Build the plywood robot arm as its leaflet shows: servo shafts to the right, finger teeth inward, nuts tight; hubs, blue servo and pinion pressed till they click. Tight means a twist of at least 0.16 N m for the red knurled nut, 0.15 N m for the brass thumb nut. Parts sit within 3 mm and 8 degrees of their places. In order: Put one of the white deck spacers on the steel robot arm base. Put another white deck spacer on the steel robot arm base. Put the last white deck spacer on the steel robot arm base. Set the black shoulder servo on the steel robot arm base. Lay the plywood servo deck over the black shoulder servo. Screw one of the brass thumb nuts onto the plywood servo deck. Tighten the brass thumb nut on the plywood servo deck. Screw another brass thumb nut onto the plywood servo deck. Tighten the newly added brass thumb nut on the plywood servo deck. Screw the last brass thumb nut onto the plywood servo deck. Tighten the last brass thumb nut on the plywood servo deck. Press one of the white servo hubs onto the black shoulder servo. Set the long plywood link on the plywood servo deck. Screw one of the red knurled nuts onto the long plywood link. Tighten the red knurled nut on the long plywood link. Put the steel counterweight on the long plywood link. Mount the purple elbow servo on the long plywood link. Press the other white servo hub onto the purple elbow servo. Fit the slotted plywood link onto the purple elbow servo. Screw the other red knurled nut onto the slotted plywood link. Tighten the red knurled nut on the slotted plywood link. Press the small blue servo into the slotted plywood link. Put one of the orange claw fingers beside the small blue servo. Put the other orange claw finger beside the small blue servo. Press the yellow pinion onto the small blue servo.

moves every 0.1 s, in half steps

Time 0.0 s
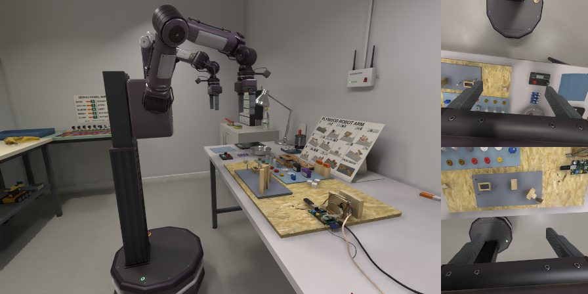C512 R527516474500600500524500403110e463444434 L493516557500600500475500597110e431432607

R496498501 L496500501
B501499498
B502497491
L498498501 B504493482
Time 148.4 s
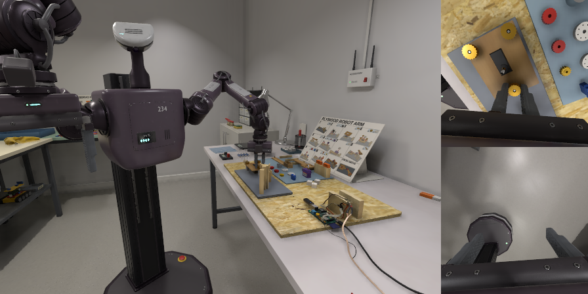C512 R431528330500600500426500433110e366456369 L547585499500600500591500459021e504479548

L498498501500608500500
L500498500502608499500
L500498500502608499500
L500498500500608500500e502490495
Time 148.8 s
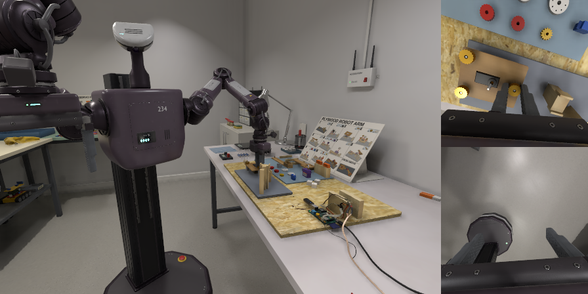C512 R431528330500600500426500433110e366456369 L547585499500600500532500405021e504475545

L500498500500608500500
L500498500500608500500
L500498500500606500500
L500498500500606500500
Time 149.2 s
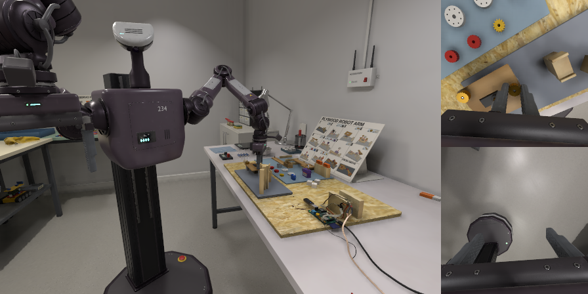C512 R431528330500600500426500433110e366456368 L547585499500600501453500412021e505472543

L500498500500608500500
L500498500498608501500
L500498500498608501500
L499498498500608500500
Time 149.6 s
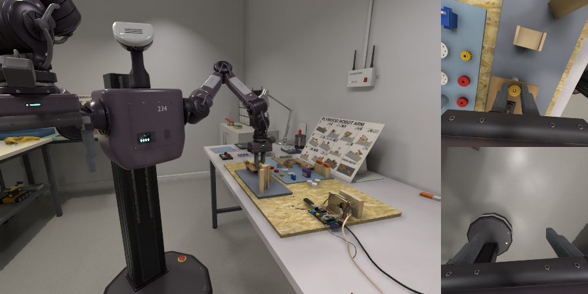C512 R431528330500600500426500433110e366456368 L547585499500600500403500474021e505468540

L499498498500606500500
L499498498500608500500
L497498499498600501510
L497498499498562501508
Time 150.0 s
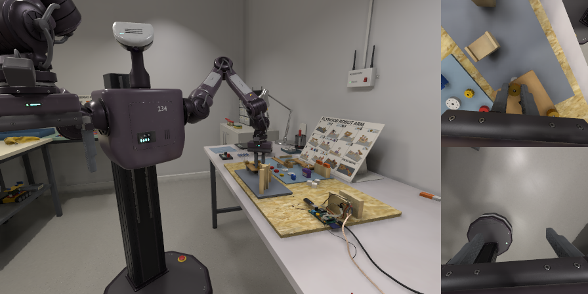C512 R431528330500600500426500433110e366456368 L547585499500600500414500551021e505464536

L497498499500522500500
hold
L497500503500492500500
L497500503500456500500
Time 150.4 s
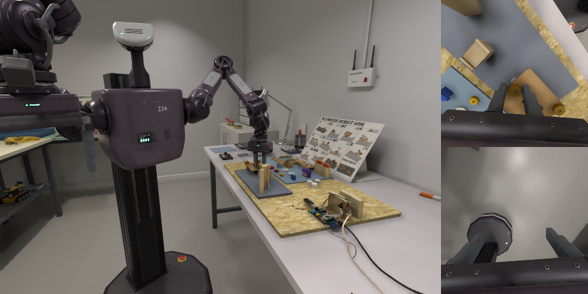C512 R431528330500600500426500433110e366456369 L547585499500600500418500557029e505463535

L498498501500418500500
L498498501500402500500
L498498501499398498500
L500498500499398498500
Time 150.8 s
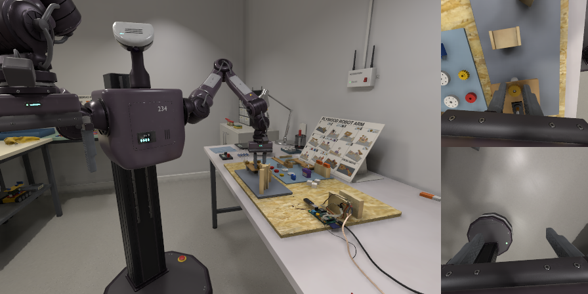C512 R431528330500600500426500433110e366456369 L547585499500600500400500492029e505467539

L498500501500398500500
L499500503500398500500
L498498501500398500500
L498498501500398500500
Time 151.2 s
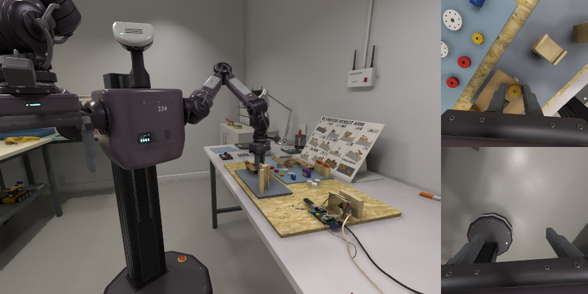C512 R431528330500600500426500433110e366456368 L547585499500600500435500424029e505471542

L498498501500398500500
L498498501499398498500
L498500501499398498500
L498500501500398500500e503524514
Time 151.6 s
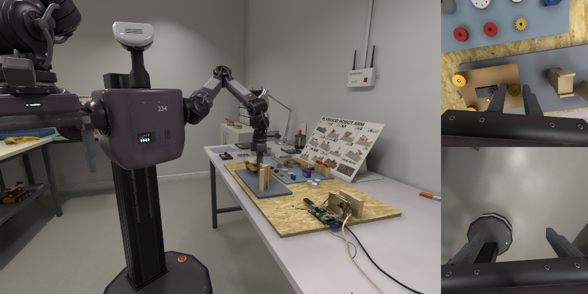C512 R431528330500600500426500433110e366456368 L547585499500600500507500400029e504474545

L498498501500398500500
L498498501500398500500
L498498501500398500500
L498498501500398500500
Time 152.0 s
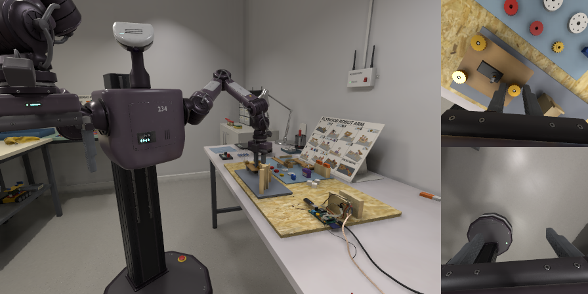C512 R431528330500600500426500433110e366456369 L547585499500600500575500434029e504478547

L498498501500400500500
L498500501500398500500
L498500501500398500500
L498500501500398500500
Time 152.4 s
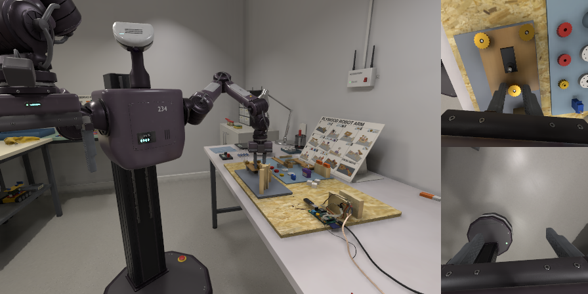C512 R431528330500600500426500433110e366456369 L547585499500600500600500505029e504481549

L498498501500398500500
L498498501500398500500
L498498501500406500500
L498498501500442500500
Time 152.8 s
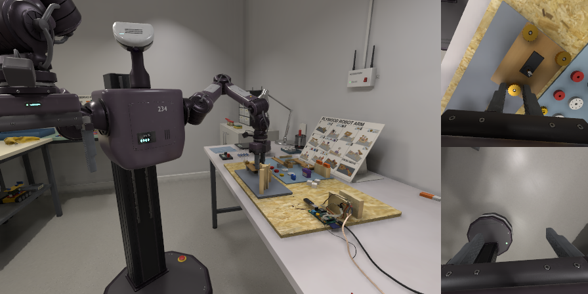C512 R431528330500600500426500433110e366456369 L547585499500600500569500572029e504483550

L498498501500480500500
hold
L498500501499500498471
hold
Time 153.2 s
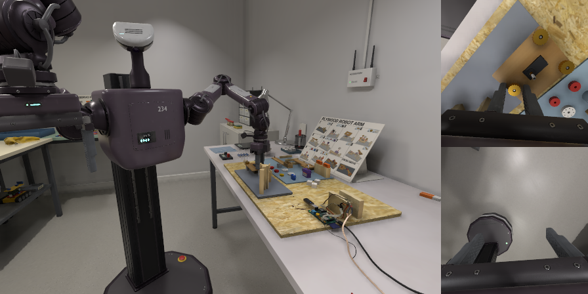C512 R431528330500600500426500433110e366456369 L547585499500600500562500578029e504483550

hold
hold
L498498501
hold
hold
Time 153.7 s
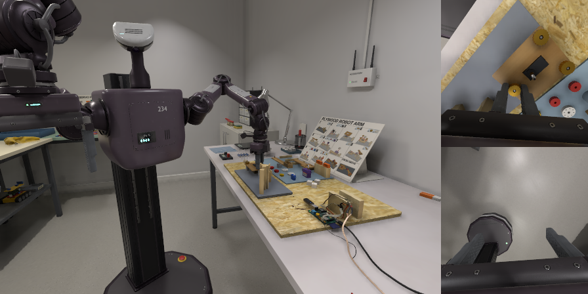C512 R431528330500600500426500433110e366456369 L547585499500600500562500578021e504483550

hold
L498498501500544500500e504504501
L498498501500588500500
L498498501500602500500
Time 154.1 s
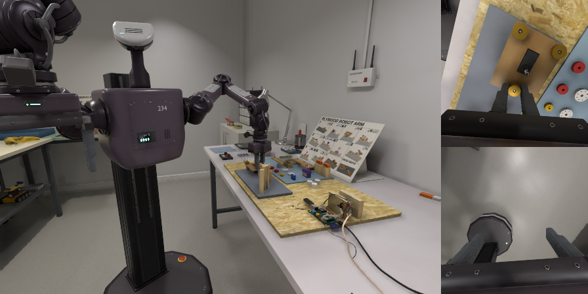C512 R431528330500600500426500433110e366456368 L547585499500600500589500545021e504483550

L498498501500602500500
L498498501500602500500
L498498501502602499500
L498498501502602499500
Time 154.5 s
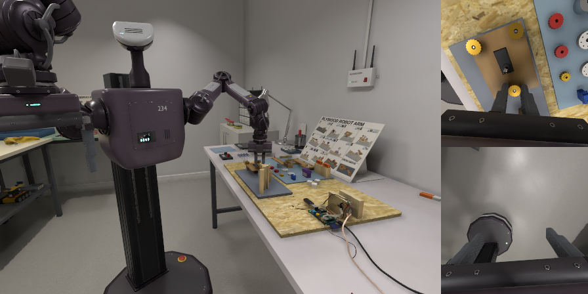C512 R431528330500600500426500433110e366456368 L547585499500600500595500470021e504480548

L498498501500604500500
L498498501500604500500
L498498501500602500500
L500498500500602500500e504492492
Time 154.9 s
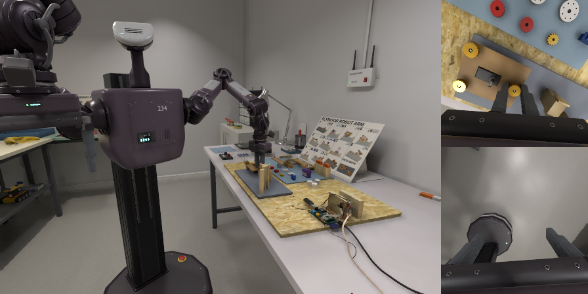C512 R431528330500600500426500433110e366456368 L547585499500600500546500411021e504476546

L500498500500604500500
L500498500502604499500
L500498500502604499500
L500498500500602500500
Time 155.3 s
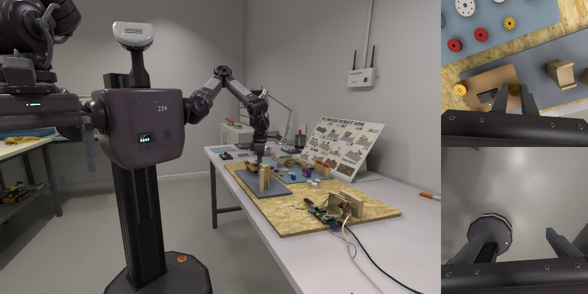C512 R431528330500600500426500433110e366456368 L547585499500600501469500405021e505473544

L500498500500602500500
L500498500499604498500
L500498500499604498500
L498498501500604500500
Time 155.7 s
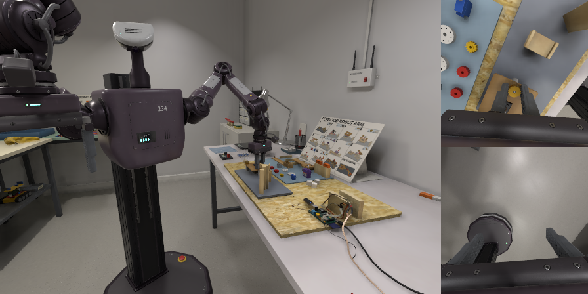C512 R431528330500600500426500433110e366456368 L547585499500600500411500454021e505469541

L496498501501596502500
L499498503500560500500
L499498503
L499498503500504500500
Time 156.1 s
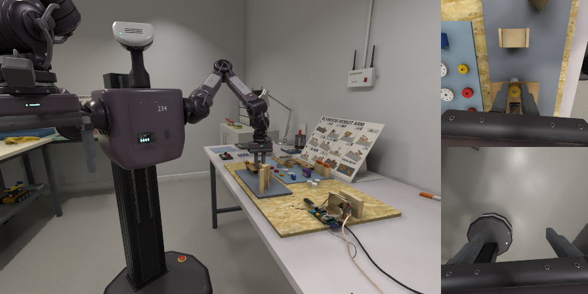C512 R431528330500600500426500433110e366456368 L547585499500600500401500488021e505467539

hold
L499498503500508500500
L499498503500546500500
L498498501502580499500
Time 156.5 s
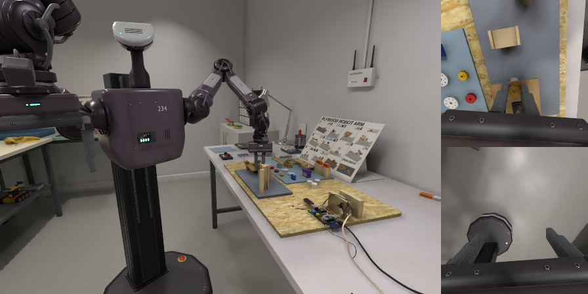C512 R431528330500600500426500433110e366456368 L547585499500600500401500512021e505466538

L500498500499560498500
hold
L498498501500504500500
hold
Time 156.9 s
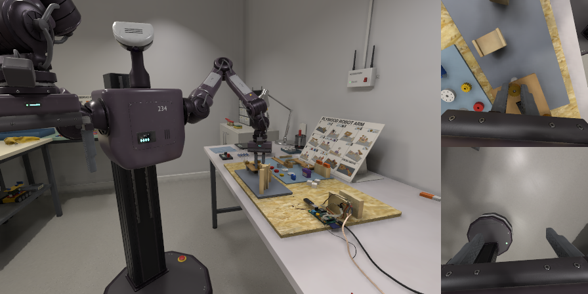C512 R431528330500600500426500433110e366456368 L547585499500600500404500529021e505465537

hold
L498498501500546500500e503498497
L498498501500584500500
L498498501500562500500
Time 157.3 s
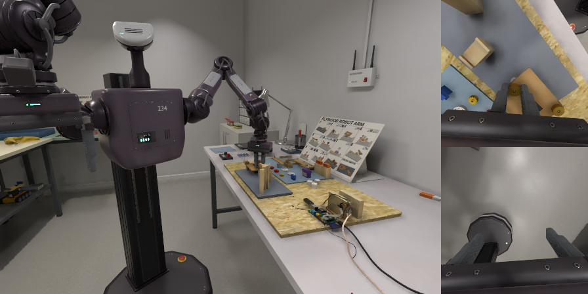C512 R431528330500600500426500433110e366456368 L547585499500600500421500562021e505464536

L498498501500522500500
hold
hold
L498498501500502500510
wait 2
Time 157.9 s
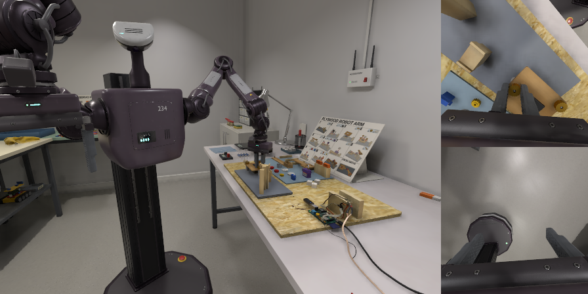C512 R431528330500600500426500433110e366456368 L547585499500600500424500565026e505463535

hold
L498488501500498500500
L498468501500496500500e479494506
L506456504499476498512e474508522
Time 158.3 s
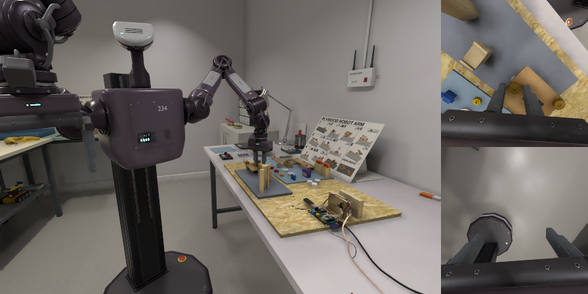C512 R431528330500600500426500433110e366456368 L547582499500600500423500564031e503463536

L516460509500440500500e485526535
L526474512500414500500e501530527
L530488513500406500500
L530492513500404500500
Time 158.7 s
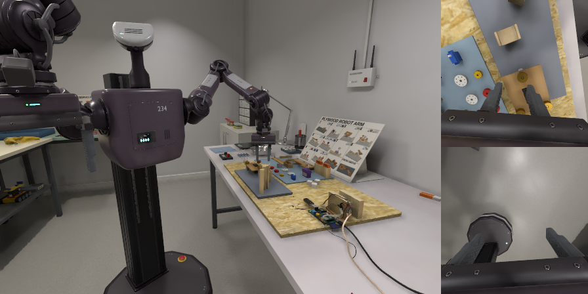C512 R431528330500600500426500433110e366456368 L552576501500600500401500512043e501468541

L528494513500402500500
L526496514500402500500
L529496515500404500500
L528496513499404498500
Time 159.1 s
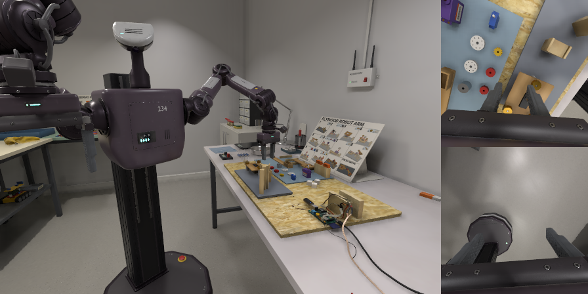C512 R431528330500600500426500433110e366456368 L559575504500600500419500442043e504472543

L528498513499402498500
L528500513500402500500
L528500513500404500500
L528502513502404499500
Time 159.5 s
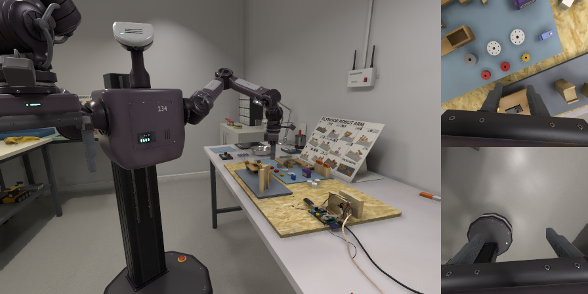C512 R431528330500600500426500433110e366456368 L566575507500600499480499402043e507477545

L526502514502402499500
L528502513500402500500
L528504513500402500500
L528506513500402500500e518518498
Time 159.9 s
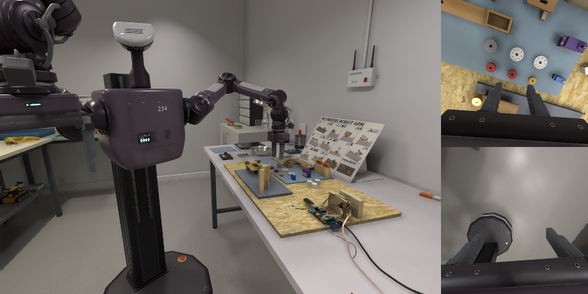C512 R431528330500600500426500433110e366456369 L572576510500600500552500415043e511482545

L528506513499404498500e519512493
L528506513502404499500e521502486
L528506513500402500500
L526508512500404500500e518512491
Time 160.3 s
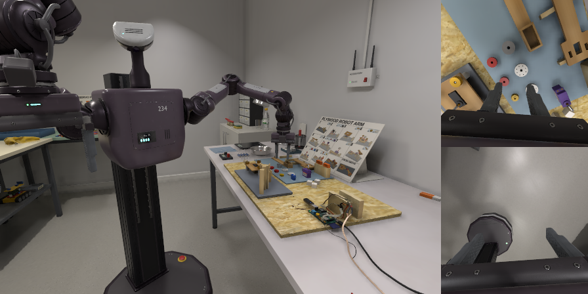C512 R431528330500600500426500433110e366456368 L579578513500600500596500472043e515484543

L526508512499410498500e517508489
L519504510501432497500
L508500504500468500500
L500498500500492500500
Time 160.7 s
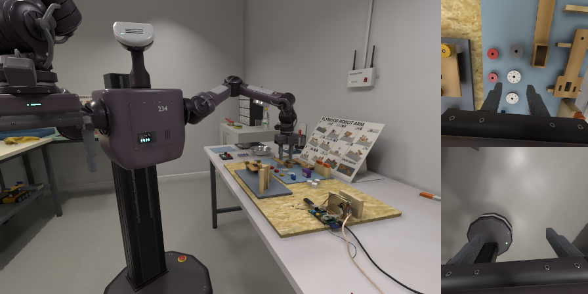C512 R431528330500600500426500433110e366456369 L583580515500600500598500521043e518486542

hold
L496498501
L496508501
L496526501
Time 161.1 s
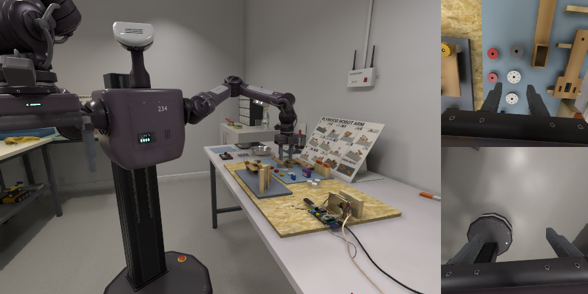C512 R431528330500600500426500433110e366456369 L583580515500600500598500521043e518486542

L498544501
L498556501
L497554499
L496542499
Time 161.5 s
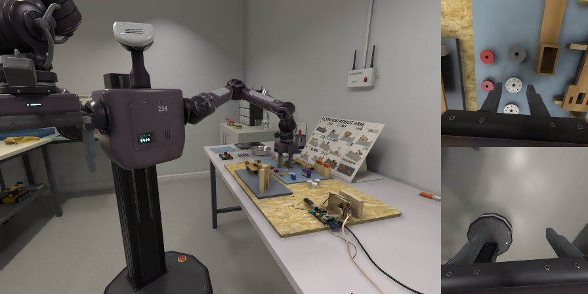C512 R431528330500600500426500433110e366456369 L583592515500600500598500521043e521491542

L496524501
L496508501
hold
hold
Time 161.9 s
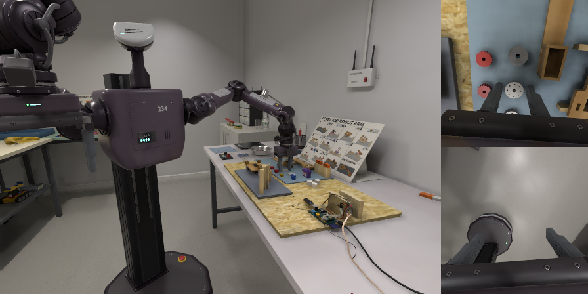C512 R431528330500600500426500433110e366456369 L583595515500600500598500521043e522492542

L497498499500500500460
L498498501500500500460
L498498501500500500460
L498498501500500500464
hold
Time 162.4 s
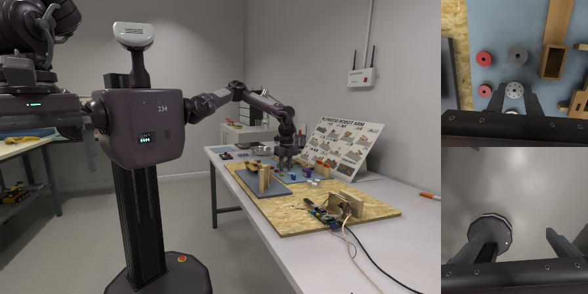C512 R431528330500600500426500433110e366456369 L583595515500600500598500521031e522492542

hold
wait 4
L496480499
L489460498
L468448494
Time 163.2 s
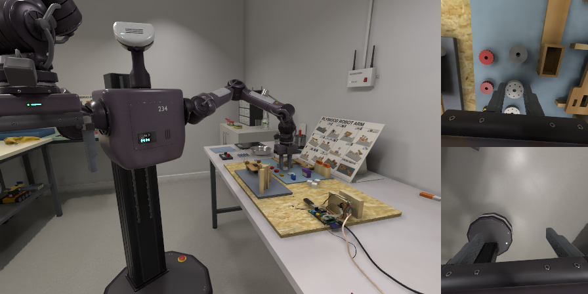C512 R431528330500600500426500433110e366456369 L582591515500600500598500521031e520490542

L445444494
L427444492
L419448489
L415456488
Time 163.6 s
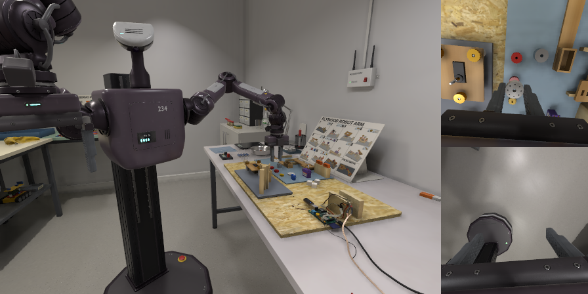C512 R431528330500600500426500433110e366456369 L568580512500600500598499521031e508480546

L413464489
L413480489
L419494487
L437504491
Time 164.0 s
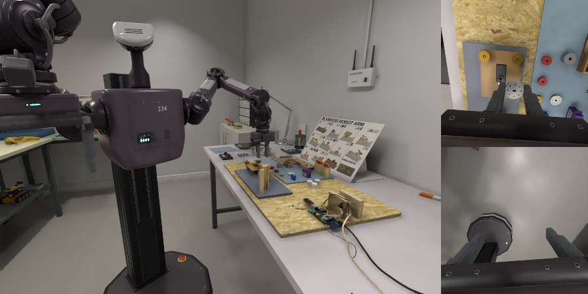C512 R431528330500600500426500433110e366456369 L550575509500600500598500521031e495475549

L457510494
L480508497
L494504500
hold
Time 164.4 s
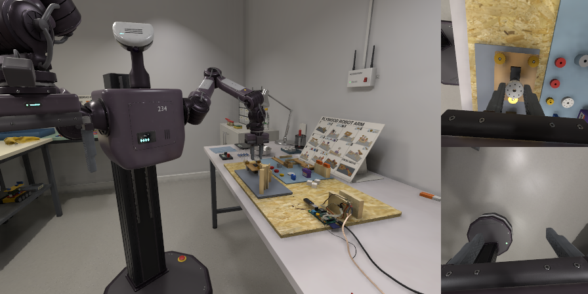C512 R431528330500600500426500433110e366456368 L545577509500600500598500521031e492474550

hold
hold
L498500501
L498502501
L498502501
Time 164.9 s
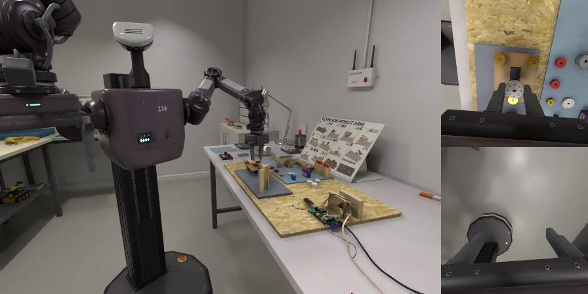C512 R431528330500600500426500433110e366456368 L545577509500600500598500521031e492475550

L498502501
L498504501
L498504501
L499506503
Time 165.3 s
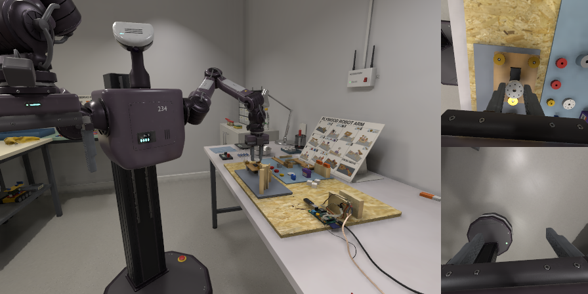C512 R431528330500600500426500433110e366456368 L545578509500600500598500521031e493475550

L499508503
L498510501
L498510501
L498506501
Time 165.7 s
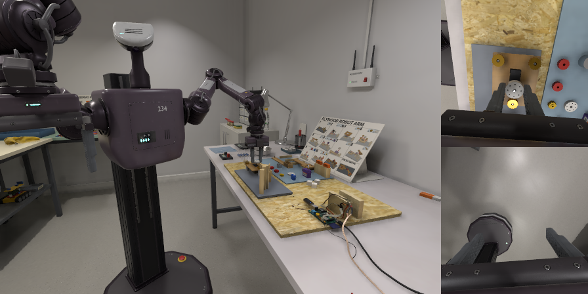C512 R431528330500600500426500433110e366456368 L545581509500600500598500521031e494475550

L498504501
L498504501
L498504501
L498506501
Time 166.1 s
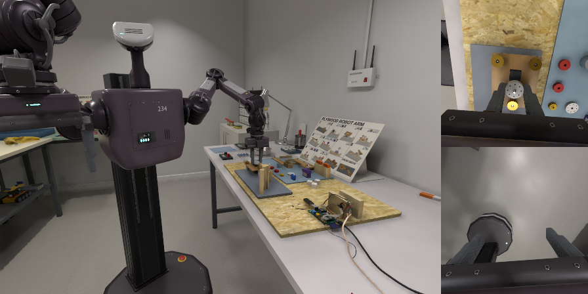C512 R431528330500600500426500433110e366456368 L545582509500600500598500521031e494476550

L498508501
L498510501
L498510501
L498508501
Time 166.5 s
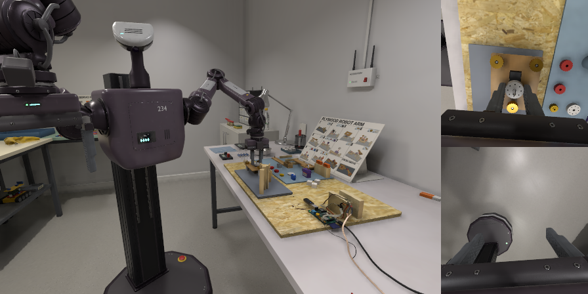C512 R431528330500600500426500433110e366456368 L545583509500600500598500521031e496476550

L498498501
hold
hold
hold
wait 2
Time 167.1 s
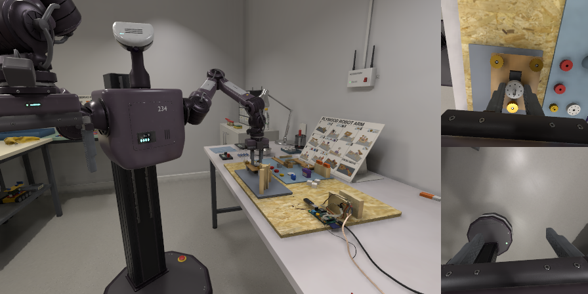C512 R431528330500600500426500433110e366456368 L545583509500600500598500521031e495476550

L498502501
L498506501
L498510501
L498512501
L498514501
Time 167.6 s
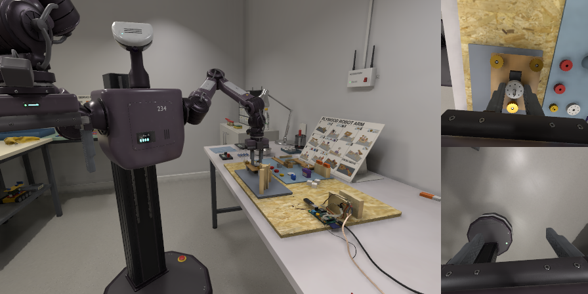C512 R431528330500600500426500433110e366456368 L545584509500600500598500521031e496476550

L498512501
L498506501
L498500501
hold
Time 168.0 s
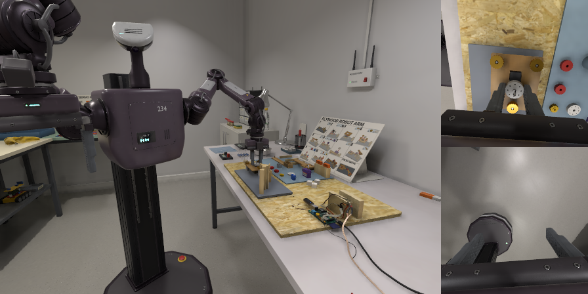C512 R431529330500600500426500433110e366456368 L545584509500600500598500521031e496476550

hold
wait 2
L498500501500500500510
hold
hold
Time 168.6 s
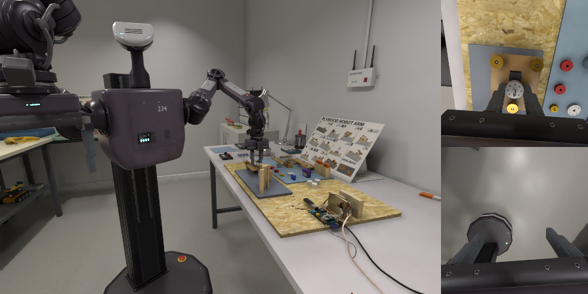C512 R431528330500600500426500433110e366456368 L545584509500600500598500521031e496476550

hold
L498498501
hold
L498488501
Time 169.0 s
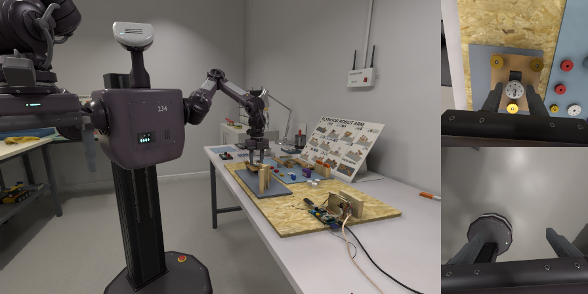C512 R431528330500600500426500433110e366456368 L545584509500600500598500521041e496476550

L499470503
L514458514
L539456531
L562466548
